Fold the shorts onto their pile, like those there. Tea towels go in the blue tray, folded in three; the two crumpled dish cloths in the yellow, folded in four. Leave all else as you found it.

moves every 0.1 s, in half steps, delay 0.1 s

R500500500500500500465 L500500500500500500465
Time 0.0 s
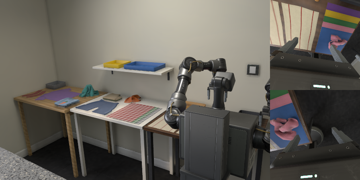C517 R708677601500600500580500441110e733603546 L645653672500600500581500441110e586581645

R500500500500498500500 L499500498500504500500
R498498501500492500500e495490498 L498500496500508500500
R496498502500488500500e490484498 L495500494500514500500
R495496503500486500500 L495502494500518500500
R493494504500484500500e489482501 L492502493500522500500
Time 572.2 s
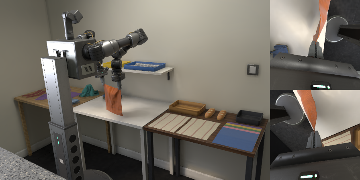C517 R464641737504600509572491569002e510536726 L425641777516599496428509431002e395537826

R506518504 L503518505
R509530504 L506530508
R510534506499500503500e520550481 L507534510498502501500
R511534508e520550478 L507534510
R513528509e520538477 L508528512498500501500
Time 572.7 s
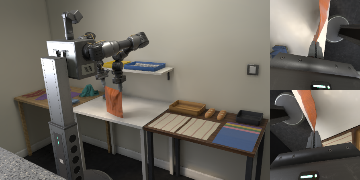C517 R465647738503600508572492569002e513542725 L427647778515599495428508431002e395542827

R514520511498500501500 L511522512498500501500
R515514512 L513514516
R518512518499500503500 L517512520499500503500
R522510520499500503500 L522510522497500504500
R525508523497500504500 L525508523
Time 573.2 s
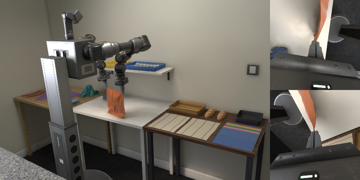C517 R469651741502600507572494569002e516548720 L430651782514599494428506431002e394546828

R526508525 L527508522498500501500
R524510526 L527510522498500501500
R523512524 L524512521e502506499
R522514522 L522514522e506508495
R522518522 L522518522e504510498
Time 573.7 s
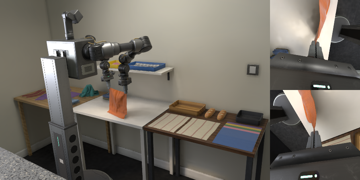C517 R476654747500600506572496569002e518549717 L436654788512599492428504431002e393548829

R522522520 L524522521e504516498
R524526521e505526497 L524526521e505520497
R522530522e506538490 L522528520e507522496
R522530522e502534495 L521530523
R521530519e499530498 L520530521
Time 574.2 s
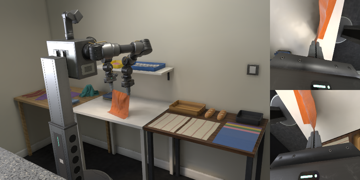C517 R481660753500600506572496569002e518554716 L442660793512599492428504431002e395552828

R521528519 L521528519
R519528520 L521528519502500499500e501534497
R519530520502500499500 L518530518504500498500e497542499
R519530520503500496500 L519532520503500496500
R519530520504500496500 L522530520504500496500
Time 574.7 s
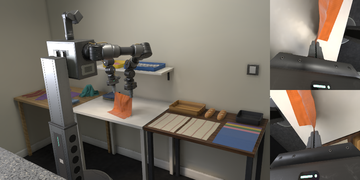C517 R486668757501600506572495569002e518561716 L447667798513599493428505431002e395560827

R518532518506500495500 L519532520506500495500
R520530517505500493500 L519530515507500492500
R519528515505502493500 L517528516505500493500
R514524515506502495500 L514524515505500493500e498528496
R513520512506500495500 L511518512504500496500e496530497
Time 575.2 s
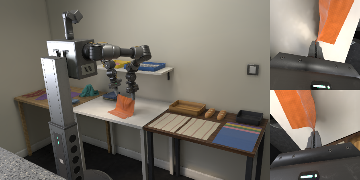C517 R491675762506599510572489569002e517566718 L452675802518598498428511431002e396567825

R509514509 L509514509504500496500e494524501
R504508504 L504508504e495516503
Le498506501
hold
hold
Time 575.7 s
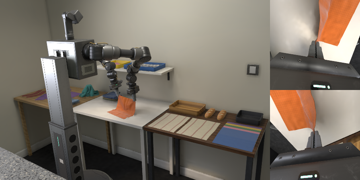C517 R493678763507599512571486569002e516569718 L453677804520598500428514432002e395572825

hold
L500500500
hold
R499500498502500499500 L499502498
R492504493504502496500 L493504495504500496500
R485506488509502491500 L486506489507502492500
R479510481512502487500e500524491 L478508484512502487500
